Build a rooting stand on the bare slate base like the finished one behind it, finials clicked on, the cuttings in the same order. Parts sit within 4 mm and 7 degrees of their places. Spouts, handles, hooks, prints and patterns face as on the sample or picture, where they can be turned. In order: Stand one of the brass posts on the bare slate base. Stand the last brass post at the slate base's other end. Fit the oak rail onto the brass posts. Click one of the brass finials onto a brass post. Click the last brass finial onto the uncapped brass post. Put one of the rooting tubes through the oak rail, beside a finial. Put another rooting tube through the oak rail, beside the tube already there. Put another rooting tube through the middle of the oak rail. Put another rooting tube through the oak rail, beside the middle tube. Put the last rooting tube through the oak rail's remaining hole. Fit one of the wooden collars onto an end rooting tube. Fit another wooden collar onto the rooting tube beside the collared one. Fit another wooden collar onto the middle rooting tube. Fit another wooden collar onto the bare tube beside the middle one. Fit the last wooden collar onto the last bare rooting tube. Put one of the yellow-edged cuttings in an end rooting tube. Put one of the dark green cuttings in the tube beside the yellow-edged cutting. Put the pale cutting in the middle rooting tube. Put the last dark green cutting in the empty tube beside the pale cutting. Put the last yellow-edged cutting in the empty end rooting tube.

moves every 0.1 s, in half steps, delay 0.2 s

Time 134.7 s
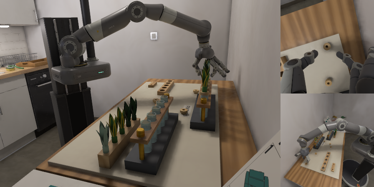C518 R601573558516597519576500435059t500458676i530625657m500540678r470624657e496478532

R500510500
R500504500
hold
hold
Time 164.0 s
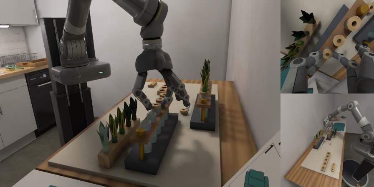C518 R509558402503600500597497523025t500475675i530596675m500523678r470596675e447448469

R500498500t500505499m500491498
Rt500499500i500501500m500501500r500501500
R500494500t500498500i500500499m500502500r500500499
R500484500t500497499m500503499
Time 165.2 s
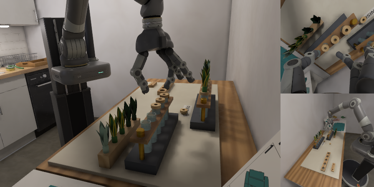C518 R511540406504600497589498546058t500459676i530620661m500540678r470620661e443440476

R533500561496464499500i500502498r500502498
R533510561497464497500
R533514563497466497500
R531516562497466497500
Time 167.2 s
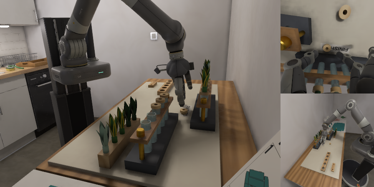C518 R542575454513599496528500596058t500458676i530624657m500540678r470624657e458446481

hold
hold
R500510500t500504500m500496500
R502522499502500501500t500505500m500495500
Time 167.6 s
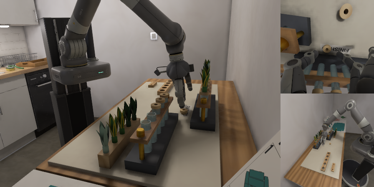C518 R542576454513599496528500596058t500458676i530624657m500540678r470624657e458446481

R505530497
R507530498t500505500m500495500
R504528499t500505500m500495500
R502524499t500505500m500495500
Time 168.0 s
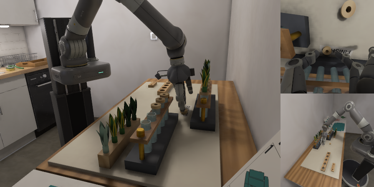C518 R543582454513599497528500596049t500463676i530624657m500535678r470624657e461450479

R501516498t500505500m500495500
R501508498t500505500m500495500
R500502500t500505500m500495500
Rt500504500m500495500
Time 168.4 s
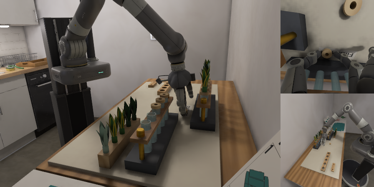C518 R543585454513599497528500596038t500469676i530624657m500529678r470624657e463452478

Rt500504500m500495500
Rt500499500m500499500
Rt500507498i500497503m500489496r500497502
R500500500t500515495i500494505m500477491r500493506
R500498500t500521492i500493506m500469487r500493506
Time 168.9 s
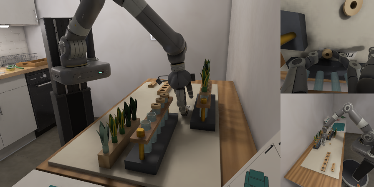C518 R543585454513599496528500596032t500471676i530624657m500526678r470624657e463452478

R498484499i500492506m500471488r500492506
R496466501t500520493i500492506m500470488r500492506
R492444500i500492506r500492506e476468518
R488428499i500492505r500492505
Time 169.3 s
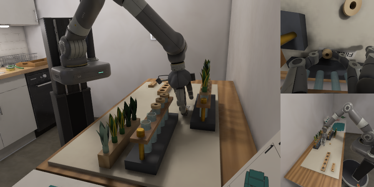C518 R543583454513599496528500596027t500473675i530616663m500524677r470616664e461450479

R483414495i500492505m500470487r500492505
R476406487i500492505r500492505
R473406476i500492505r500492505
R470412465500502500500i500492504r500492504
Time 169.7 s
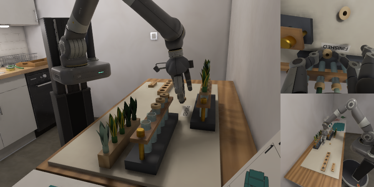C518 R540566453513599496528500596025t500475675i530607670m500523677r470606670e452441484

R467430454501512498500i500493504
R465452447501522496500
R466472441499530496500i500496502r500496501
R467488439497534495500
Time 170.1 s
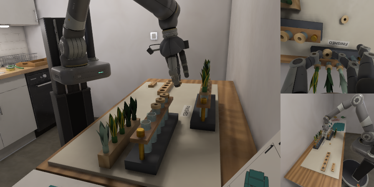C518 R533548444515599495534499594025t500475675i530598675m500523677r470598675e443434486

R467494439496534493500
R467498439496534493500
R465498437495536495500
R467498437495534495500
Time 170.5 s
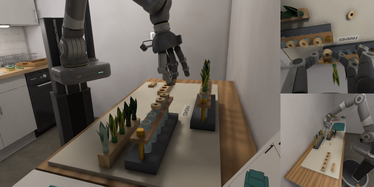C518 R525545431518598489557499582025t500475675i530595676m500523677r470594676e439433486

R469498440495534495500
R467498437495534495500
R467498437493534496500
R469498438493534496500
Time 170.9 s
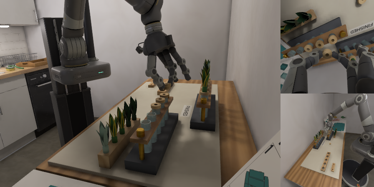C518 R518545417518597481577498564025t500475675i530595676m500523677r470594676e438433485

R471498440493534496500
R469502440493534496500
R468510442492534498500
R470516444492532498500
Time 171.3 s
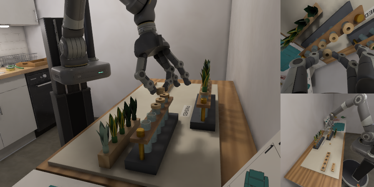C518 R511545403515595472591498541025t500475675i530595676m500523677r470594676e439434484

R478522457494528498500
R485526471496522499500
R493524486496514499500
R499520498496508499500
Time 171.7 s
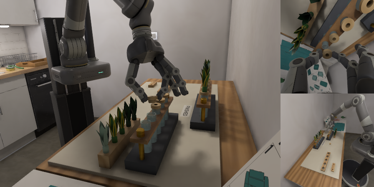C518 R504549392509594466598498519025t500475675i530595676m500523677r470594676e443437482

R498514499
R500510500
hold
hold
